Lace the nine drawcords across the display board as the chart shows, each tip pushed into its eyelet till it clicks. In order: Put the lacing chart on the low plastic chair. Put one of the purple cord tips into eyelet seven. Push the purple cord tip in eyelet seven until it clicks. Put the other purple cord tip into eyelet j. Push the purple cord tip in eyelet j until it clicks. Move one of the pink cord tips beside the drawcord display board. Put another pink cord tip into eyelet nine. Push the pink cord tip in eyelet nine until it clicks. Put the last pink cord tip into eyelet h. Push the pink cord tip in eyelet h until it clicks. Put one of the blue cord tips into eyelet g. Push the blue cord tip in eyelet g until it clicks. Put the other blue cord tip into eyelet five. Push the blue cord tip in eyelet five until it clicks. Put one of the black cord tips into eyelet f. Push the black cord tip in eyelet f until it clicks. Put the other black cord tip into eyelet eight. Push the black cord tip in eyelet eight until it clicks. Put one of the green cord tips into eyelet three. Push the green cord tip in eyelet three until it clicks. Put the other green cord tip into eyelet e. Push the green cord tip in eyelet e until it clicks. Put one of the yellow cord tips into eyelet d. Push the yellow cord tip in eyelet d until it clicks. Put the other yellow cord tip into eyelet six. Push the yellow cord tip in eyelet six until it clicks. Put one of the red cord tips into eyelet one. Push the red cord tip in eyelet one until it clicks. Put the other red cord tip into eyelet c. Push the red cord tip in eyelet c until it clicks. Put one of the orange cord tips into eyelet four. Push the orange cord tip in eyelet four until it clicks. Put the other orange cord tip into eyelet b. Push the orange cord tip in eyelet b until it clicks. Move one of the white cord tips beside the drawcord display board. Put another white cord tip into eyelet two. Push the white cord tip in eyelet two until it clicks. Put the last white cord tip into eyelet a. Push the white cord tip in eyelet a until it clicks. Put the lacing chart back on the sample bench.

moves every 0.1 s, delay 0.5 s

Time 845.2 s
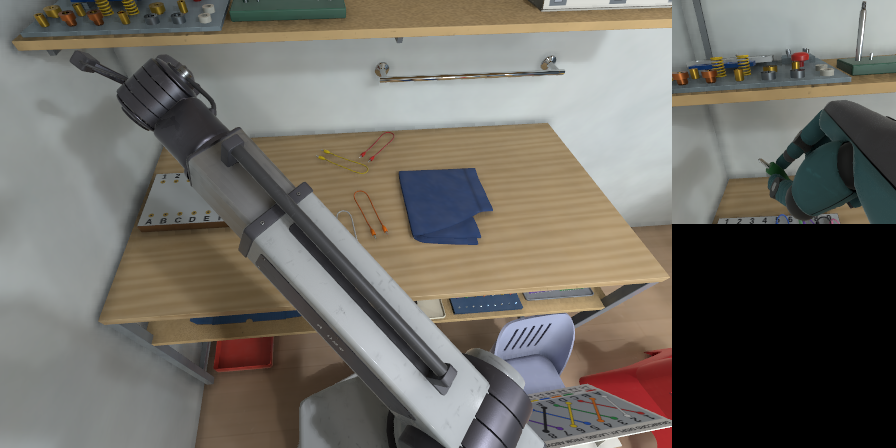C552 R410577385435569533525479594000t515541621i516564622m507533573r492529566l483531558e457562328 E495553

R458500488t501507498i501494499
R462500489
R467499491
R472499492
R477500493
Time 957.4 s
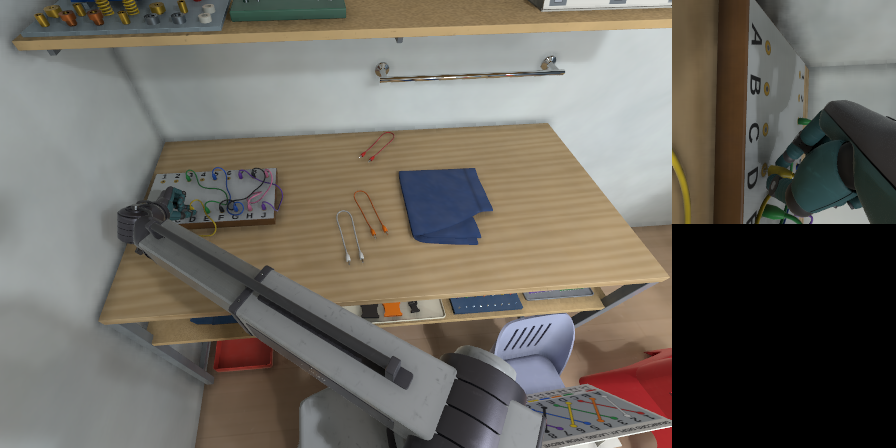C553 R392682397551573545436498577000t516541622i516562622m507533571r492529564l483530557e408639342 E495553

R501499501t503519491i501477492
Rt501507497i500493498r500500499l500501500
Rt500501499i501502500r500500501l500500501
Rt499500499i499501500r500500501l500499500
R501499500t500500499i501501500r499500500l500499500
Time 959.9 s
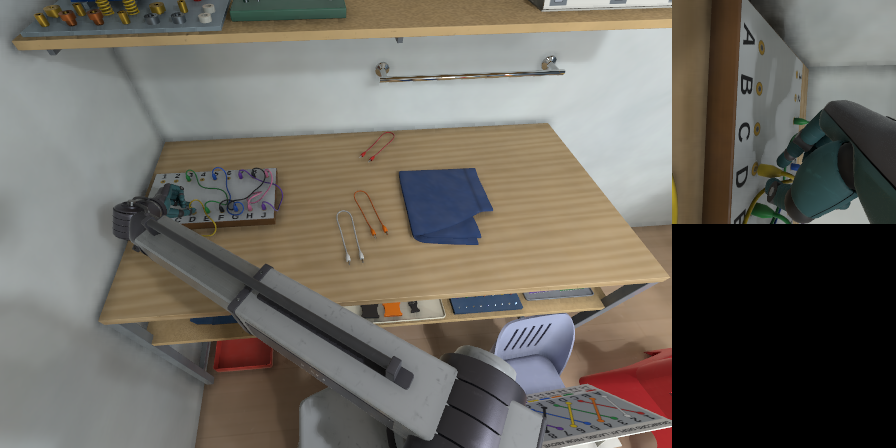C552 R392675401554572545436500577000t515537622i516564622m506536587r492531578l482532570e407632346 E495553

Rt500504500i501495499
Rt500500499
Rt501506497i500501500
Rt501513494i500494499m501498496r500499496l501500497
Ri501493498l502499496
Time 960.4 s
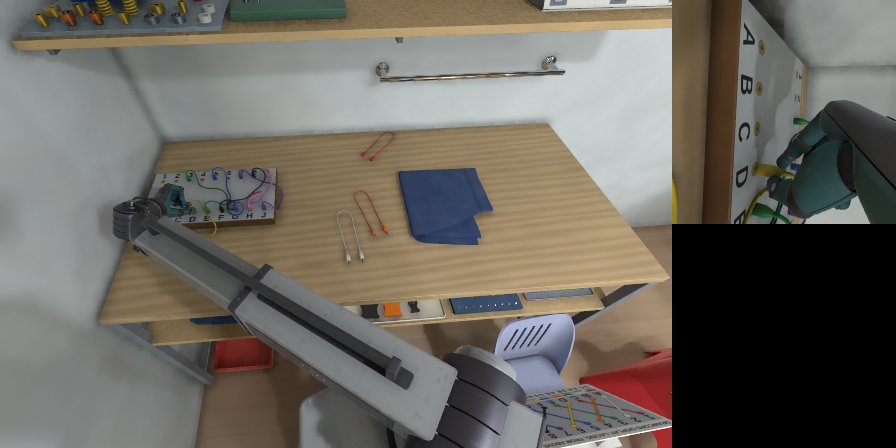C552 R392675401554572545436500577000t515540622i515564622m506537587r492531578l482532570e407632346 E495553

Ri501492498m501498496r500499496
R502500500i501492498m500498496r500499496l502499496
Rt501512495m500498496r500499496l501499496
Ri501491498m500498496r500499496
R501501501t501512495m500498496r500499496l501499496
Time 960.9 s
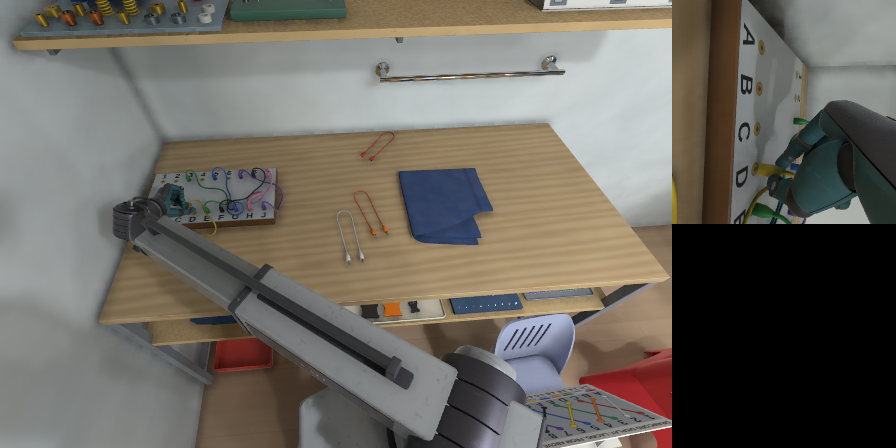C552 R392675401554572545436500577000t515542621i516562622m506537586r492531577l482532569e407632346 E495553

Ri502489497m500498496r500499496
R501502501t501514494i502488497m500498496r500499496l501500497
R502503501t501516493i502485496m501498496r500499496
R502504501t502519491i503483495m501498496r500499496l500501499
R501504501t503521490i504480493m501499496r500500496l500501499
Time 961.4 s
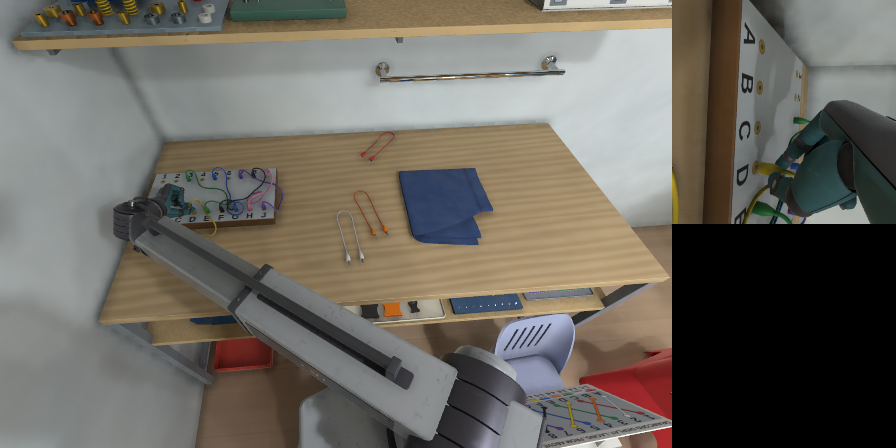C552 R393675401554572545436500577000t516543621i516562622m506536584r492529571l484530562e407633346 E495553

R501505501t504527487i505476491l500501499
R502505500i504476491m500499496l500501499
R502506500r499500497
R502506501m500499496
R502507501
hold
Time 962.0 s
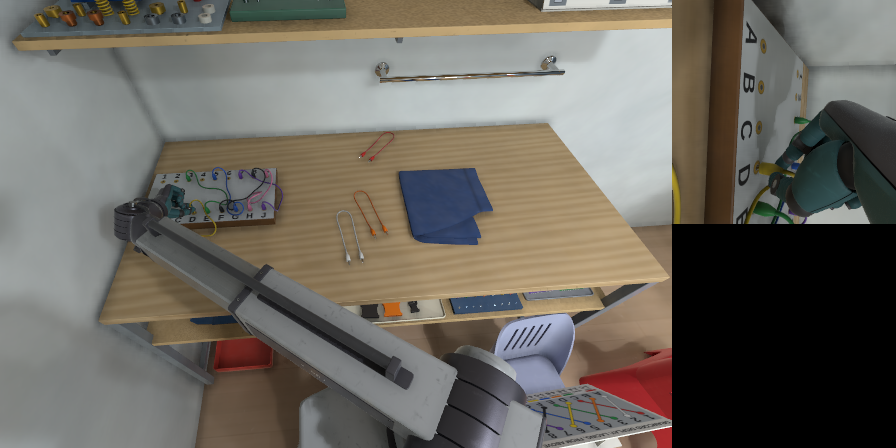C553 R392680397553572545436500577000t515543621i517561622m507536582r492528566l483530558e407638342 E495553

R501504501
Rm500499496r500501498
hold
hold
R501502501t504522488i504478492r500501500l500500502
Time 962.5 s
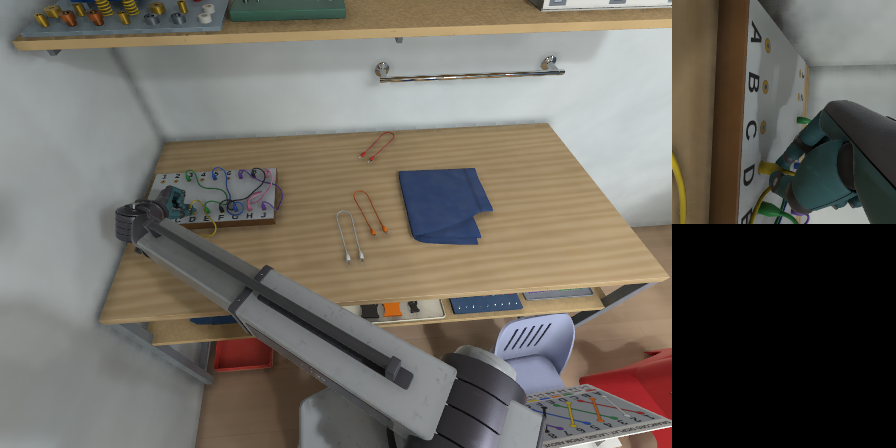C553 R392681397553571545436500577000t515544621i516562622m506537581r492528564l483531557e407639342 E495553

R501500501t502509495i502487497m500499501r500501506
R501500501t501493500i500498500m500499506l500499509
R501499500t501487500i500502500m500500505r499502511l500501512
R500495499t500486500i499503500r499502509
R498490497499500501500t500490501m500501505r499501507
R495484495497501503500t500497500m500500502r500500502
R494482493496503505500r500500501l500501502
R494485492493504508500t500501500m500500501
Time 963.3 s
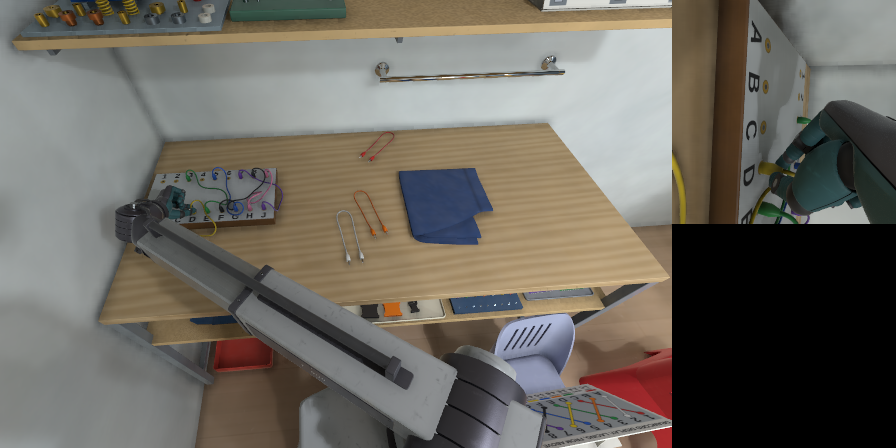C553 R392681397553572545436500577000t515541621i516562622m506536581r492530569l483530561e407638342 E495553

R494490492491505511500
R495494492490506513500
R497498493490506514500m500500501
R498499494490506514500
R499500494490506514500
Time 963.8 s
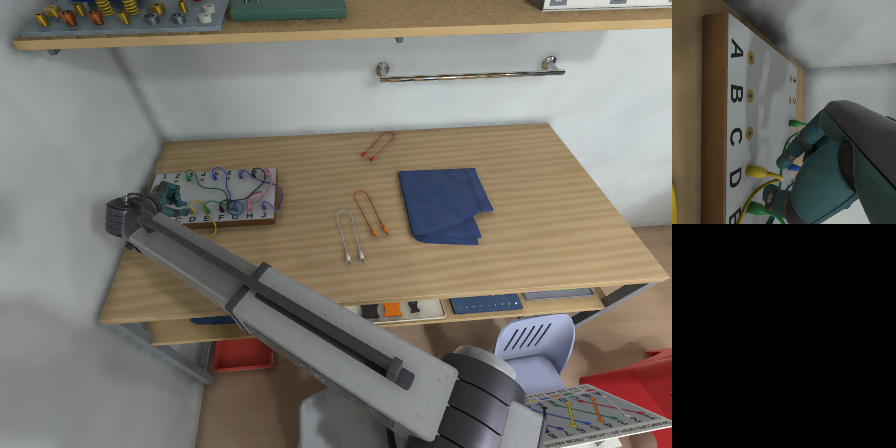C552 R390670398550577540438500579005t515530621i515564622m506536585r491531578l482532570e406625345 E495553

R499502493491506514500
R499503494491506515500
R499504494491506515500
R499504494492506515500
R500505494492506515500
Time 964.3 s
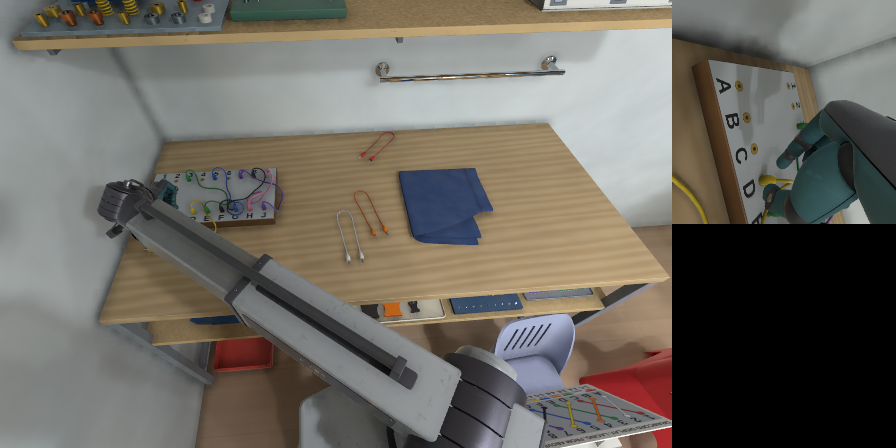C552 R387668392533593519447501585005t515530622i515564622m506537587r491532579l482533570e411618348 E495553

R500505494492507516500
R500505494493507516500
R500505494494506516500
R500505494494506516500
R500505493494506516500
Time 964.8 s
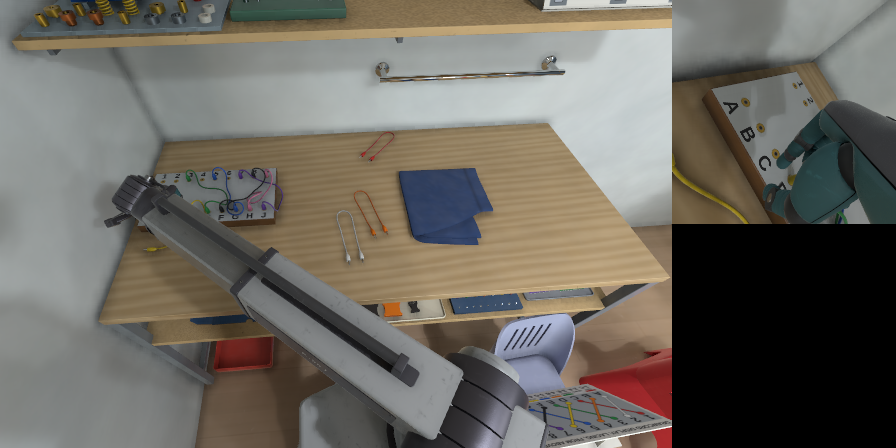C552 R385671388506600501457502590005t515530622i515564622m506537587r491532579l482533570e419619349 E495553

R500506493494506516500
R500506493494506516500
R500506493495507517500
R500506493496507517500
R500505493496506516500
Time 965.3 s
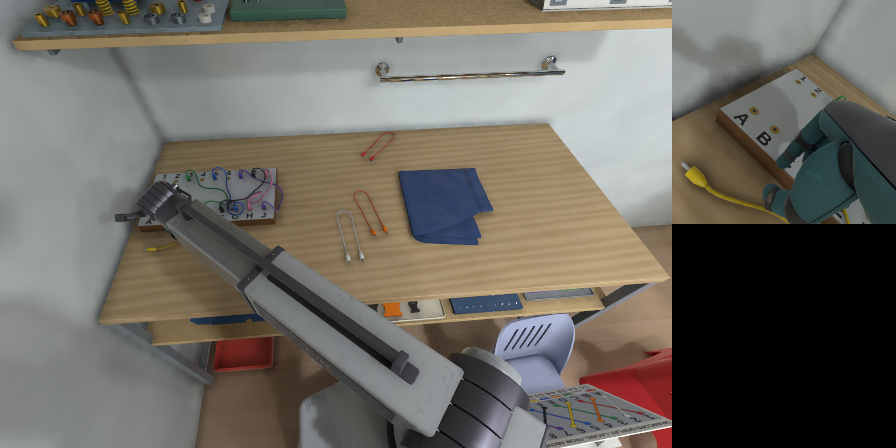C552 R383674383476597490468502595005t515531622i515564622m506537587r491532579l482533570e429624348 E495553

R500506493496505515500
R500505495497505513500
R500504496498504510500
R500503497499503507500
R500502498499502505500
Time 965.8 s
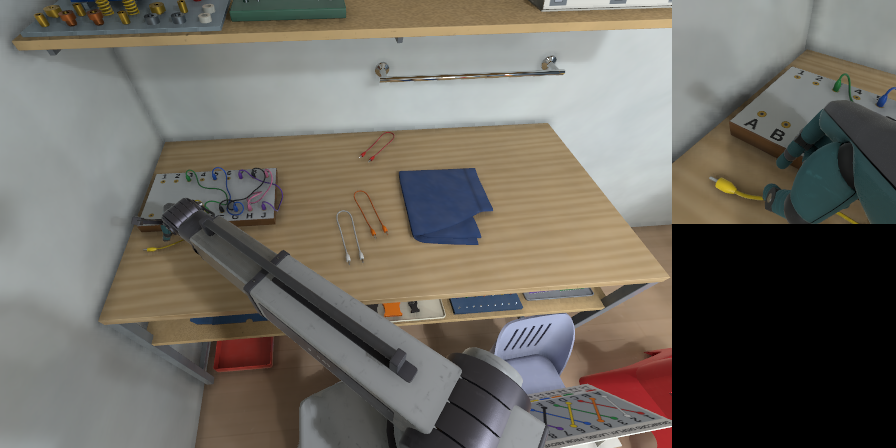C552 R382677379446583486479503598005t515531622i515564622m506537587r491532579l482533570e438633343 E495553

hold
R501500500
hold
hold
hold
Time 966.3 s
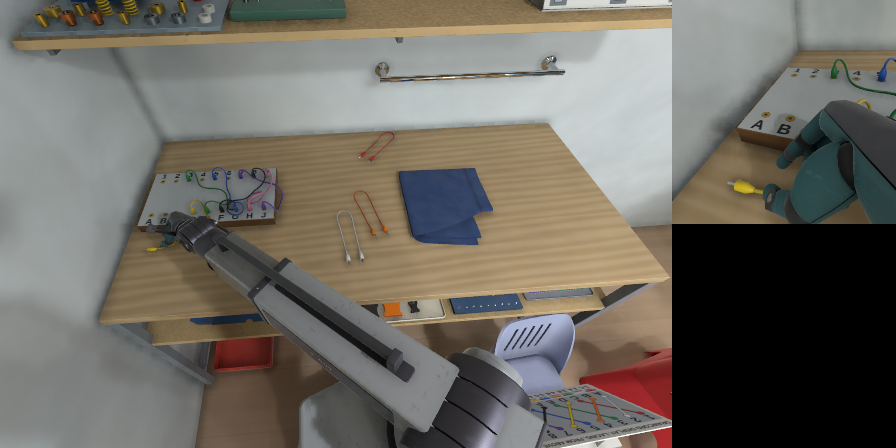C552 R380679376430570488486504599005t515531622i515564622m506537587r491532579l482533570e442640340 E495553

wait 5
R495502500
R488505499
R482509497500501501500
R480511496
R483512497
R488512499
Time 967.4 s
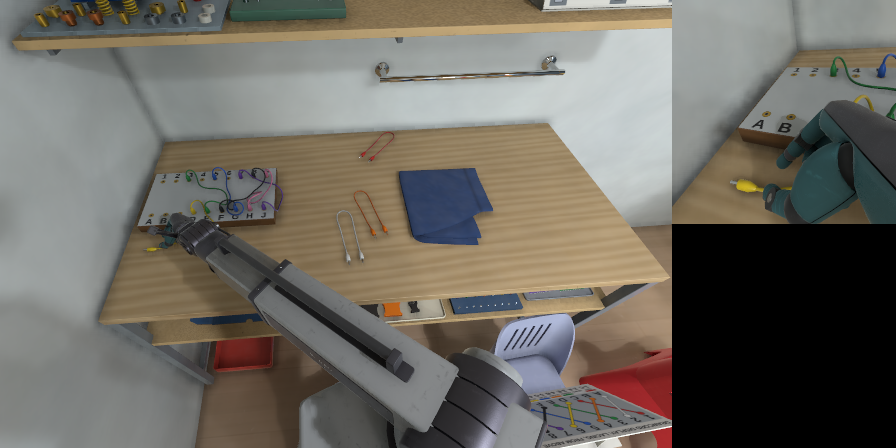C552 R380679375429570488486504599005t515531622i515564622m506537587r491532579l482533570e441640340 E495553

R493509500
R497505500
R500502500
hold
hold
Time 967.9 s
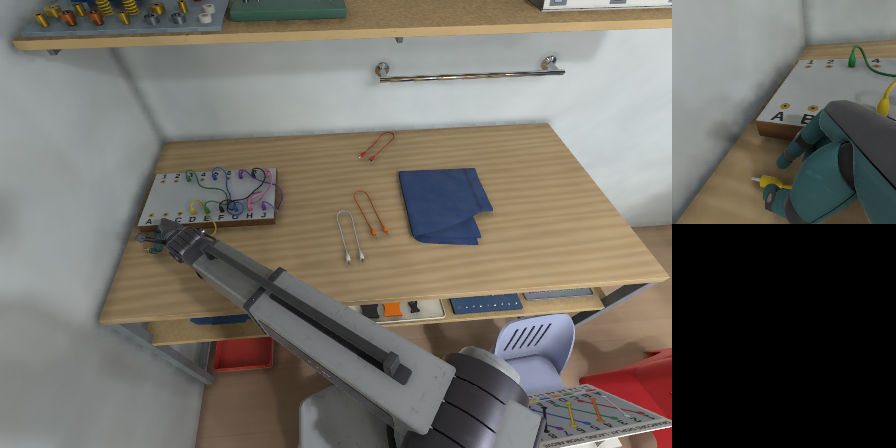C552 R371685374429569488487504599005t515531622i515564622m506537587r491532579l482533570e432646338 E495553

Rl500500501
hold
hold
hold
R501501501
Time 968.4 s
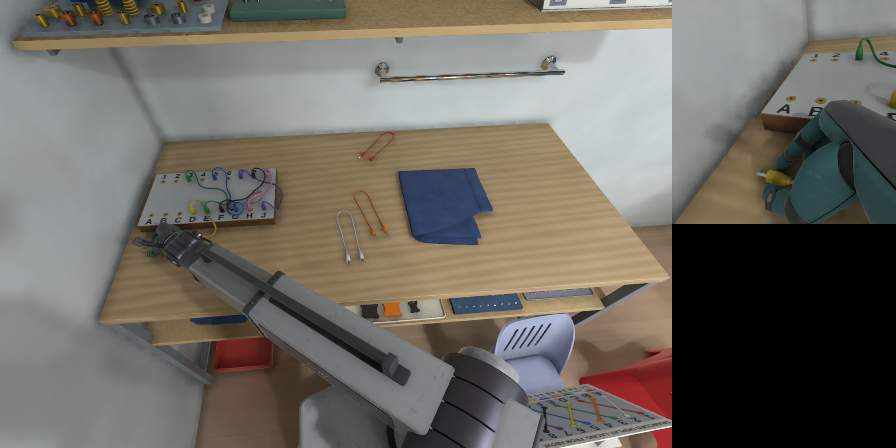C552 R369687373429569488487503599005t515531622i515564622m506537587r491532579l482533570e431647338 E495553

Rl501500501
hold
Rt500501500i500505501l500500501
Rt500505500i500502500
Ri500500501
Ri500497500
Rt500504500i500499500
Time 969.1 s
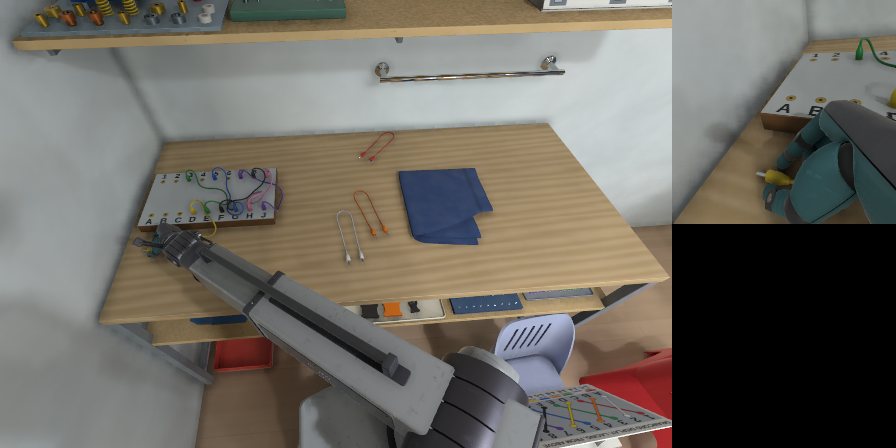C553 R369691369429569488487503599005t515531622i515564622m506537587r491532579l483532571e431652335 E495553

Ri500497500
Rt500503500i501496499
Rt500504500i501495499
Ri500498500
R500501501t500500499i499505501
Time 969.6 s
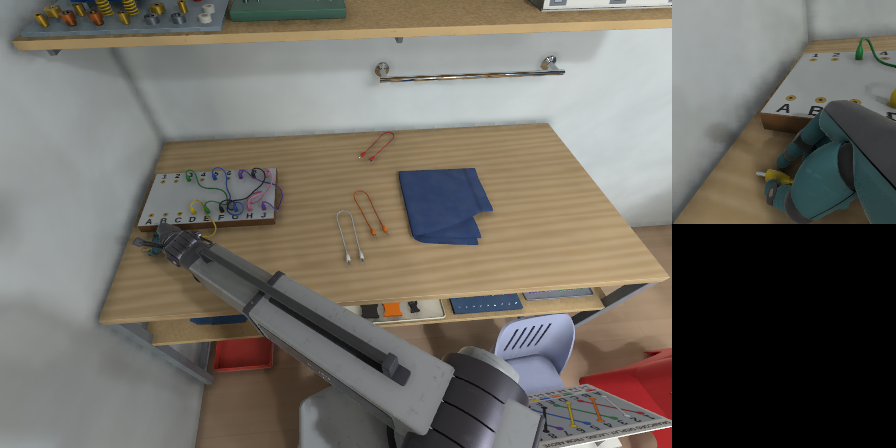C553 R369691369429569488487503599000t515536622i515565623m506537587r491532579l482532571e431652335 E495553

Rt500505498i500499500m500499498r500499497l500500498
Rt500508497i500495499m500498496r500499496l501499496
Ri501493499m500498496
Rt500507498m500498496r500499496l502499496
Rt500507498m501498496r500499496l501499496
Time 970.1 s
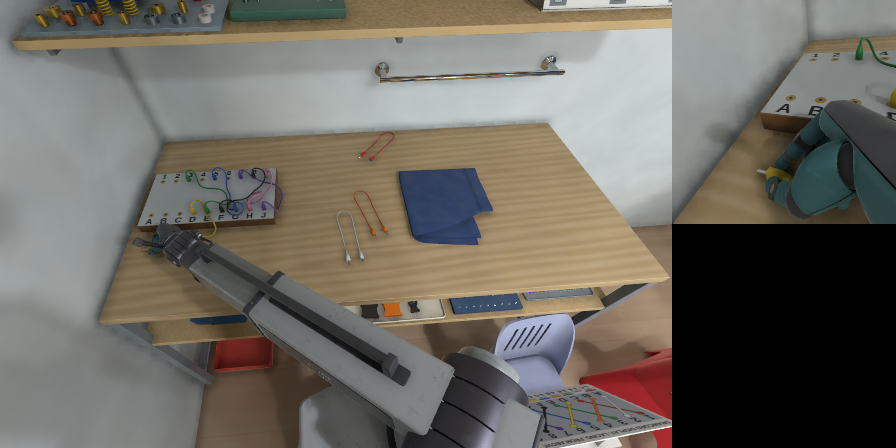C553 R369691370429569488487503599000t516539622i516563622m506537587r491532579l482532571e431652335 E495553

Rt500508498i501494499m501498496r500499496
Rm500498496r500499496l501499496
Rm500498496r500499496
hold
Rt500509497i500494499m500499496r500499496l500501499
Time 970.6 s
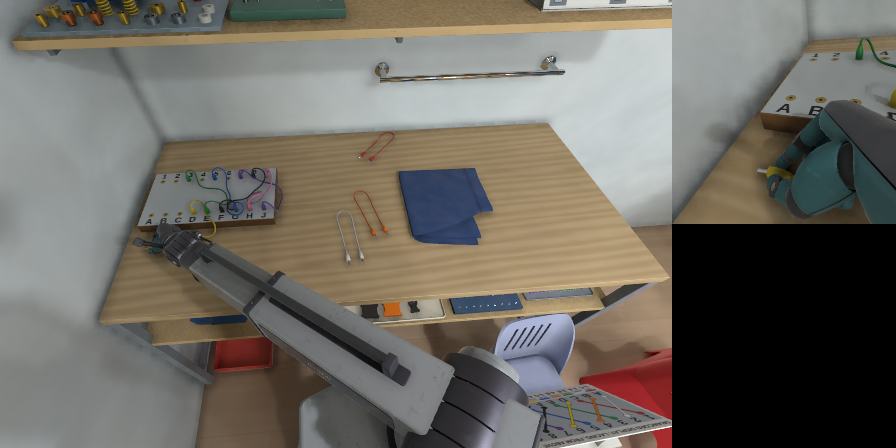C553 R369692370429570488487503599000t516540622i516562622m506535583r492530574l483531565e431652335 E495553

hold
R500499501m500499496r500500496l500501499
Rm501499496
R501499501
R501498500i501493499m501499496r500500497
R501497501
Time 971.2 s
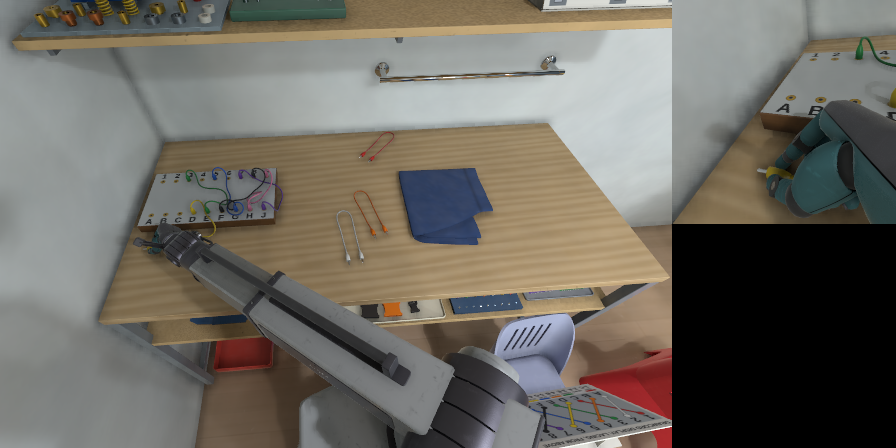C553 R369692370429569488487503599000t516540622i516562622m506534581r492529570l484530560e431652335 E495553

R501495501m500499496
R500491502
R500487503501501500500
R498485506503505500500
R495485510505509501500
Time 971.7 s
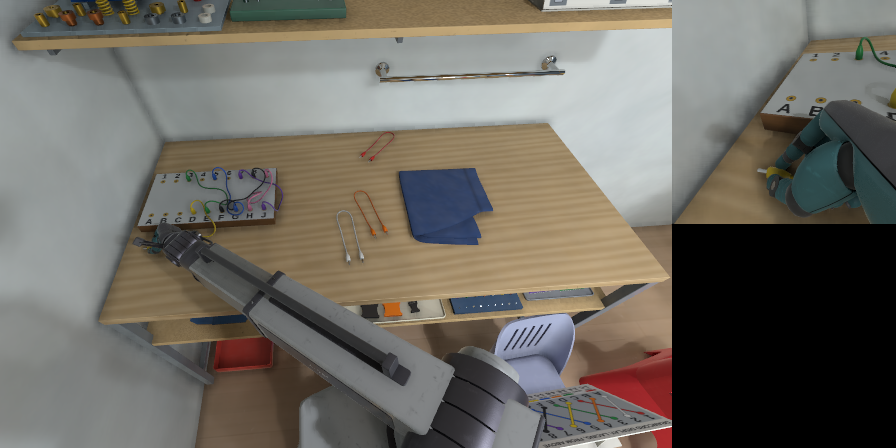C552 R369687373429569488487504599000t515541622i516562622m507534577r492529567l483531559e431647338 E495553

R493486514506512500500
R492488517508514500500
R491490518509514500500
R491493518508514500500
R492496515507513499500
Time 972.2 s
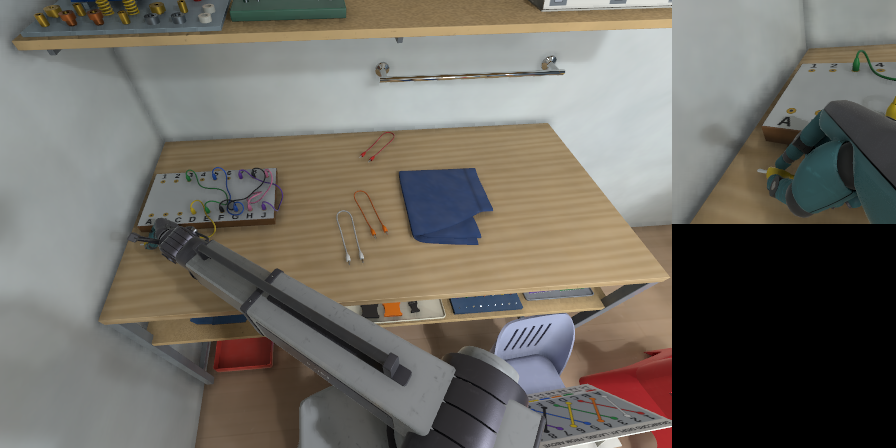C552 R368681375428570494492500600000t515541622i516562622m507533575r492529567l483531559e429642337 E495553

R494499512506510499500
R496502509504507500500
R498505505502504500500
hold
R500501501
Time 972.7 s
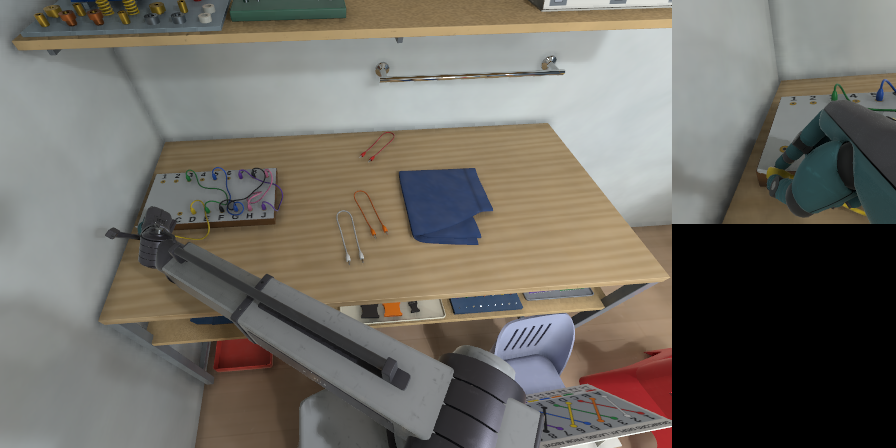C552 R364675385431569522517486598000t515541622i516562622m507533575r492529567l483531559e416642335 E495553

hold
R501500501
hold
R501504502500501500500t501508497i501495499r500501498
R501508502t501507498i501496499r500501499l500500502
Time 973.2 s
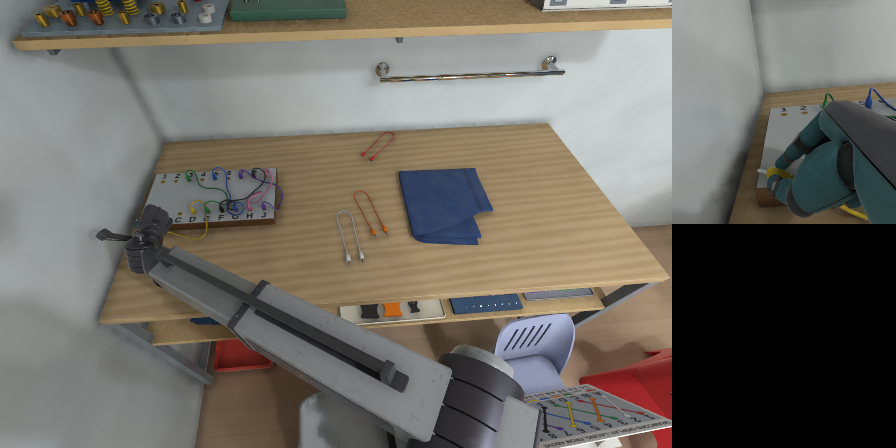C552 R362676388434568531525481595000t515541622i516562622m507533575r492529567l483531559e412644334 E495553

R501509502m500500501r500501500l500500503
R501507502t501506498i500496499m500500502r499500501l500500504
R501506502m500500503r499500501
R501506502t500504498r499500501l501500503
R501506502i500495499m500500502r500500501
Rt498503499m500500502l501501503
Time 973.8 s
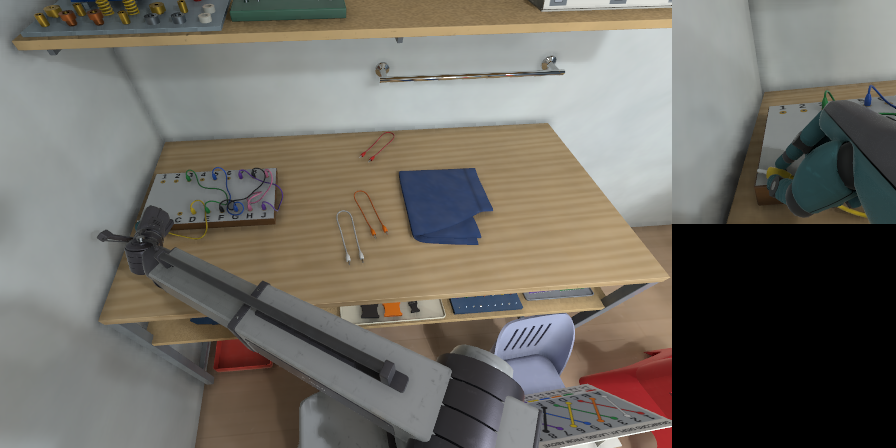C552 R362679389434568532526481595000t515541622i516563622m507533575r492529567l483531559e412647335 E495553

Rm500500502
Rt497503499m500500502
Rt498505499i501493499m500500502r499500500
R500502501t498509497i501488498m500500501r500500498l501500500
R500501501t499512495i502486497m500499497r500499496l501500497
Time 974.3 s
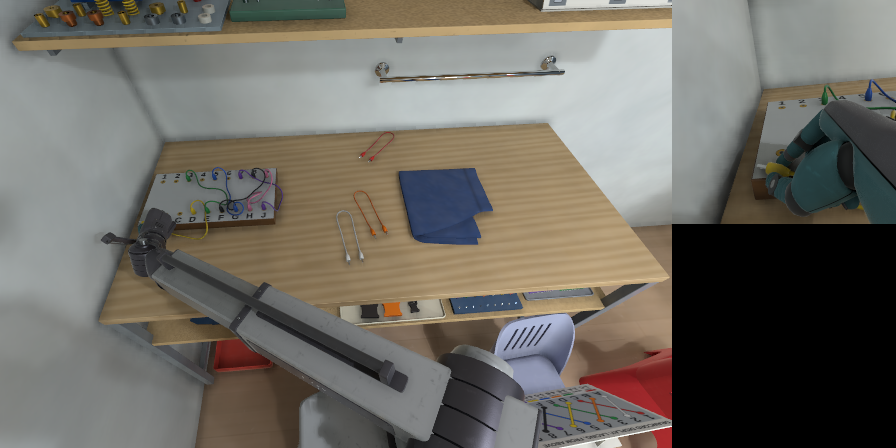C553 R362685385434568532526480595000t517541622i516565623m507534577r492530570l483531562e412653331 E495553

R500499501m500499496
R501497501m500499496r500499496l501500497
R501491501t500511496i502489498m500499496r500499496l500500497
R501485501499500499500t500508497i501493498m500499496r500500496
R503479503499498498500t500507498i500495499m500500499r500501498l501500500
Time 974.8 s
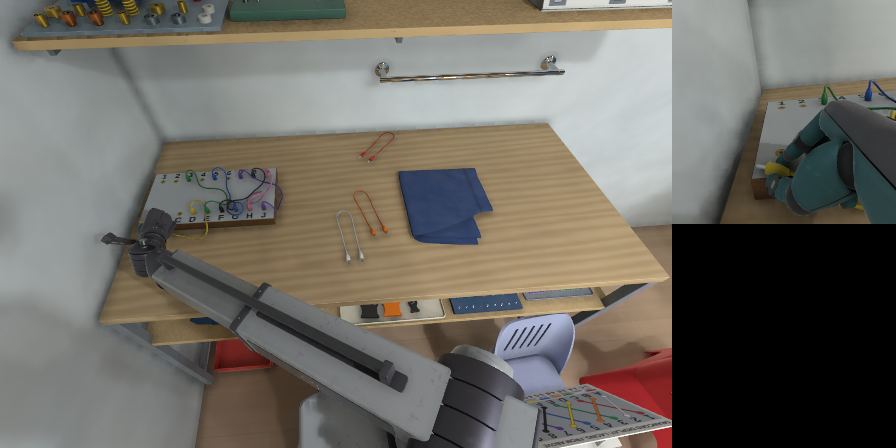C553 R362685385434568532526480595000t516541622i516564622m507534577r492530571l483531562e412653331 E495553

R506473506498496496500t501508497m500500502l501500503
R509471510497493493500r499501501
R511472513497491491500t502508497m500500503r499500501
R512475515497490490500l500500502
R512477515498489489500l501500502
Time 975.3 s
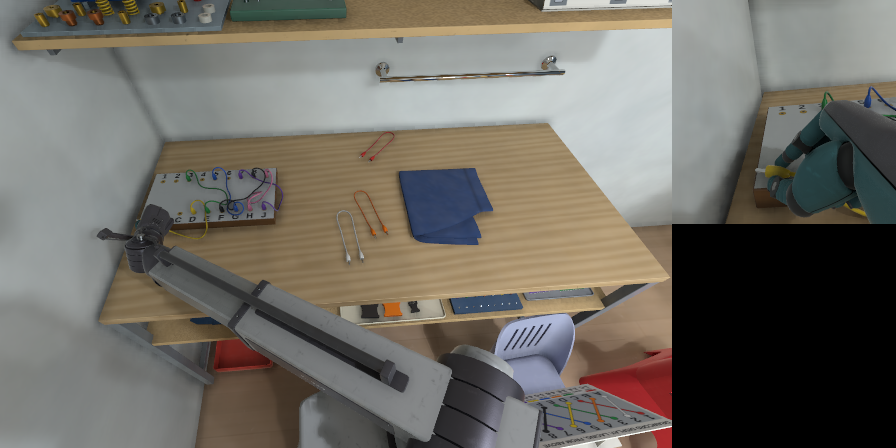C552 R363675390435569531525481595000t514540622i516562622m506533572r492529565l483531558e413642336 E495553

R512478514498489489500
R512480514498489489500m500500502
R512482514499488489500
R513482515500488489500
R514484514500489489500
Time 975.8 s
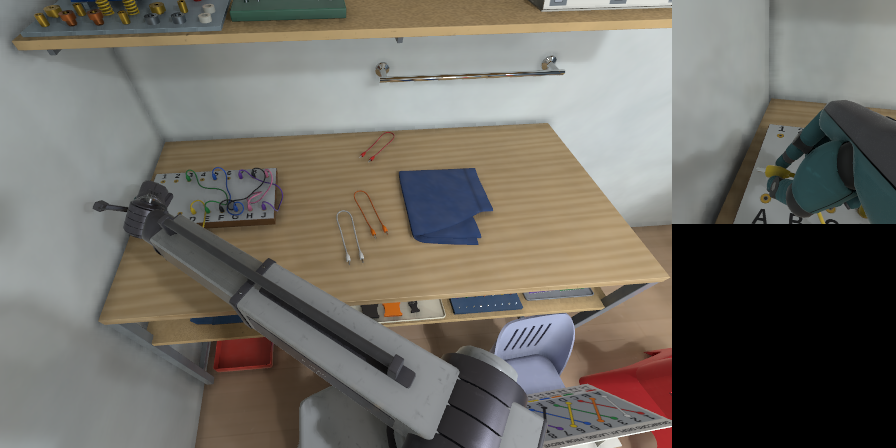C552 R368661395444581517506483598000t515540623i516563622m506533574r492529568l483531560e419625346 E495553

R515486514501489488500
R516487514502489488500
R518489514502488489500
R519490514502488489500
R521492514503489489500
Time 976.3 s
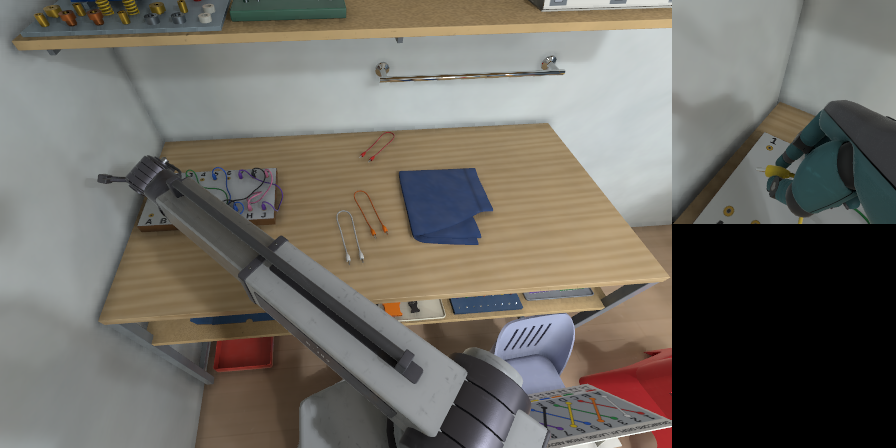C552 R376651403462592504479487597000t515540623i516563622m506533575r492529568l483531561e424611358 E495553

R522494514503489489500
R523495514504488489500
R524497514505488489500
R526499514505488489500t502510497i501494499
R528501513505488489500t502509497i501495499
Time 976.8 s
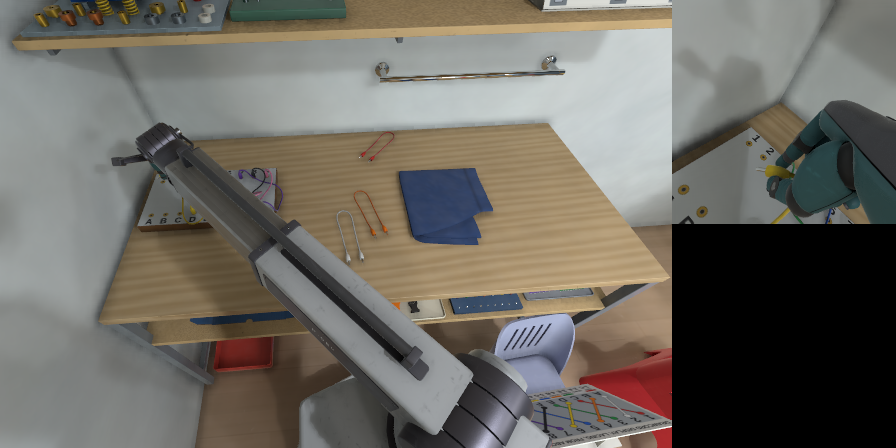C552 R385646409480598503458489590000t515540623i516563622m506533575r492529568l483531561e429602368 E495553

R530502513506488490500m500500501
R530503513507488491500i501494499
R530504514507488490500i500495499r500500498l501500500
R528505513508488490500i501494499
R526506513508488491500i500495499l501500501
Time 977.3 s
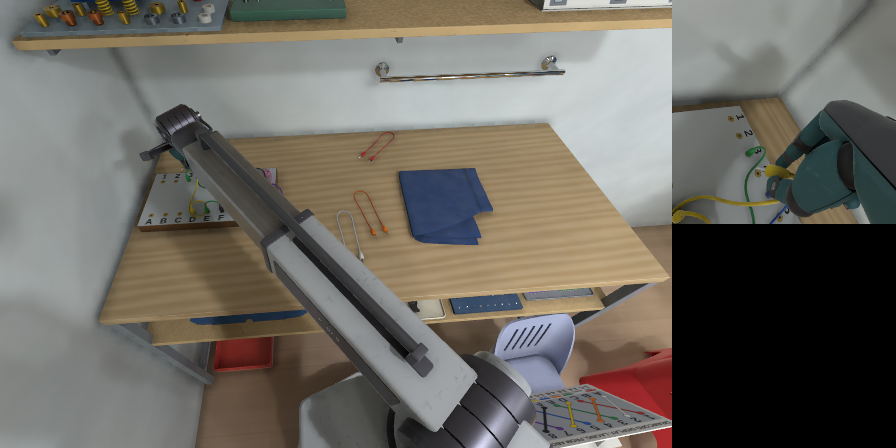C552 R400645417500600509436493577000t515540623i516563622m506533575r492529568l483531561e438599375 E495553

R523507512509487492500t500509497i501494499
R521507513509487492500t500508497i500495499r500500499
R516507512509487493500t500509497i501494499
R511508512510487493500t501508497i501495499
R505510512511487494500t501510497i501494499
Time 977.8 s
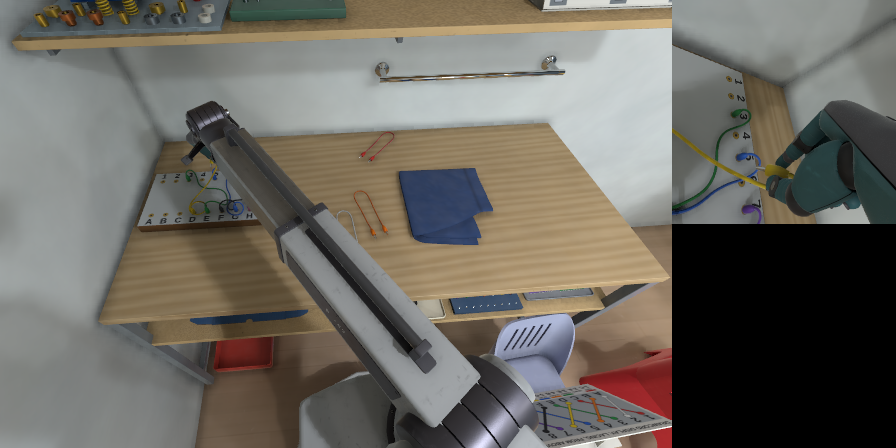C552 R417648425514595527418496556000t516540623i516563622m506533575r492529568l483530560e449601379 E495553

R498511511511487494500t501511496i501492498m501500500r500500498l501501500
R489513510511487495500t501512495i501491498m500500498r500500497l501501499
R482516510511487496500t501513495i501489498m500500497r500500496l501500498
R481522510511488496500t501514494i501488497m500499497l500500498
R483529509509489497500i502487497m500499497r499500496
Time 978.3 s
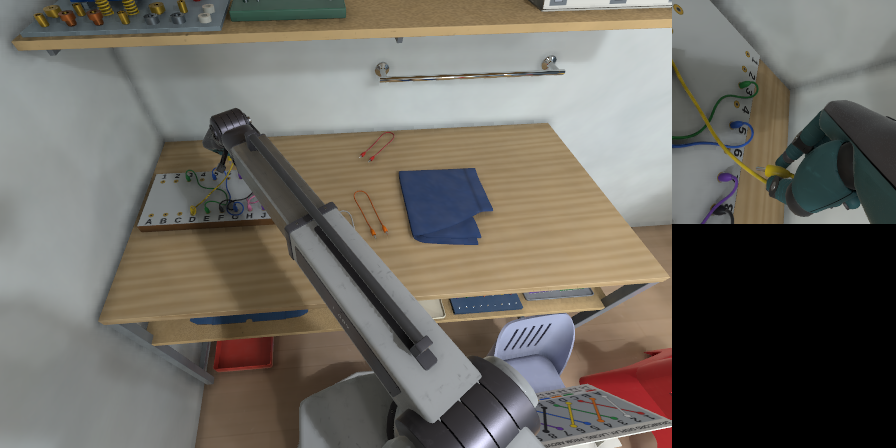C552 R422652431517587546407499536000t515540623i516563622m506533575r492529568l483530561e456607381 E495553

R489530506506492499500
R495528503503496500500l501500499
R499522501t502512495i502489497
R500514500t501508497i501493499r500500499l501500500
R501507500500500500500t501507498i501494499m500500501r500501500l501500503
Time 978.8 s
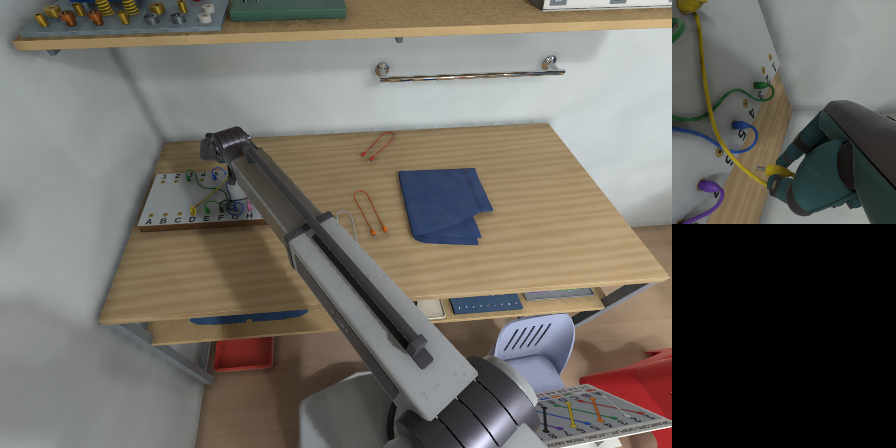C552 R413663437511574566401503513000t515541622i516563622m507533572r492529565l483531558e451620384 E495553

Rm500500503r500501502l501500504
Rr500500503l501500504
Rt501508497m500500503l501500504
hold
hold
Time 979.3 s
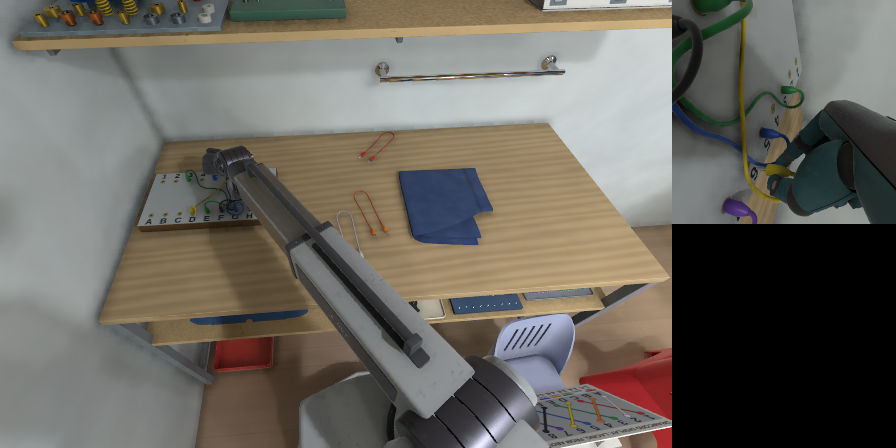C552 R412673438508572568400503509000t515541622i516564623m507533572r492529564l483531557e451630384 E495553

hold
R500499500
hold
hold
hold
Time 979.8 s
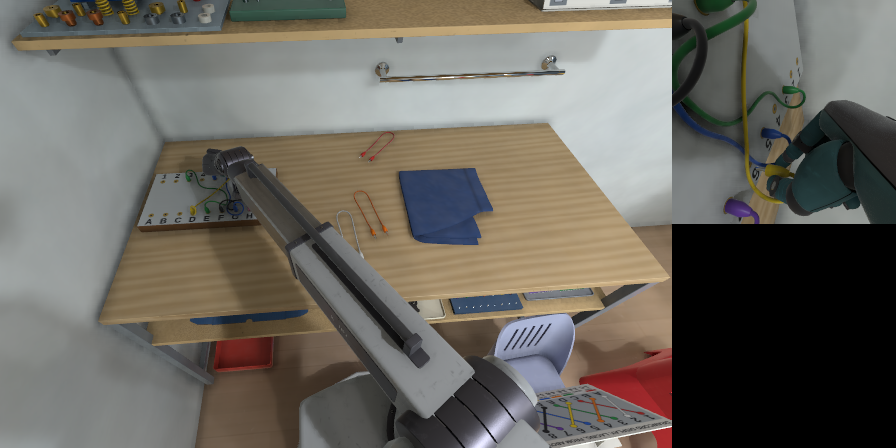C552 R412673438508572568400503509000t515540623i516563622m506533574r492529568l483530561e451630384 E495553

R500502501500500503500
R499504501500500505500
R499504501
R500504501
R501504501
R502503500
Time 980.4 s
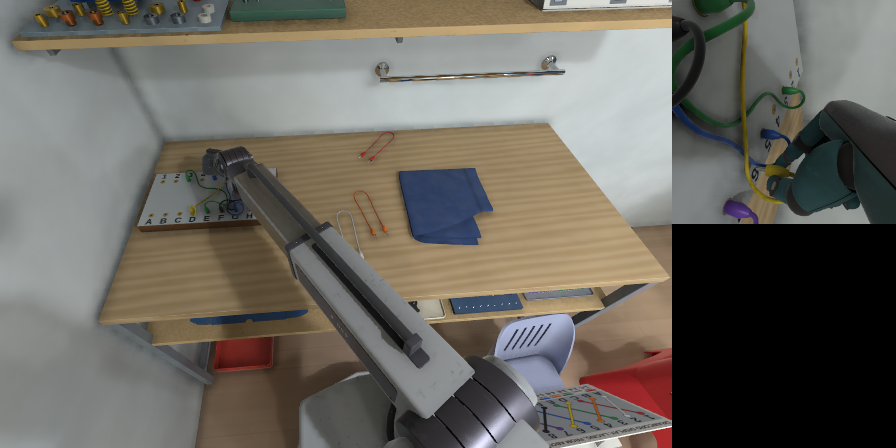C552 R411673438507573568400501509000t515540623i516563622m506533574r492529568l483530561e451630384 E495553

R504501499
R505500498
R507500497
R508500497
R508499498
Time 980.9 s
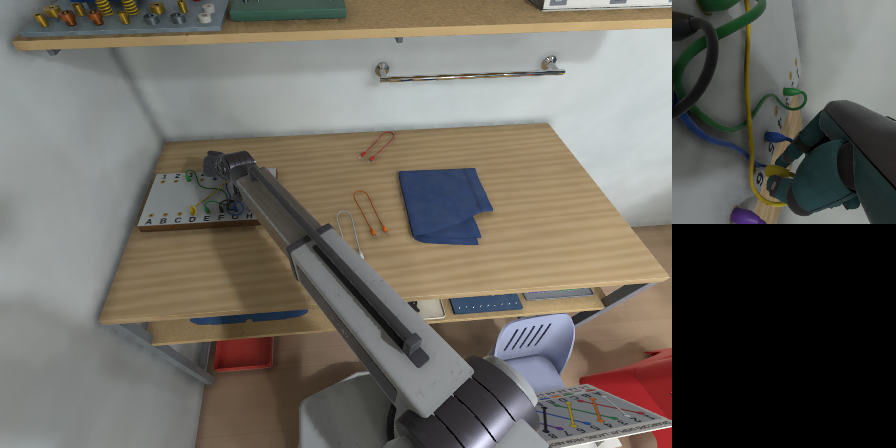C552 R411675438505573568400499509000t515540623i516563622m506533574r492529568l483530561e451633384 E495553

R506499498
hold
R499499501
R493497504
R490496506
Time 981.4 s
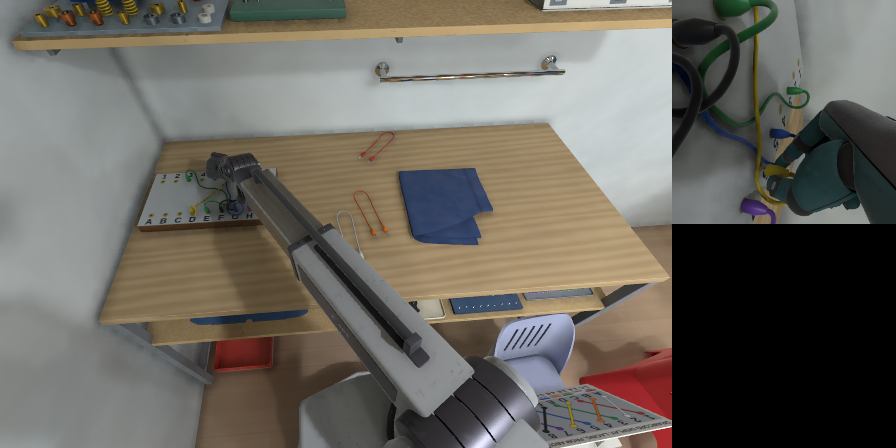C552 R414675436505573568400499509000t515540623i516563622m506533574r492529568l483530561e454633382 E495553

R493497505
hold
hold
hold
R502501500500500501500
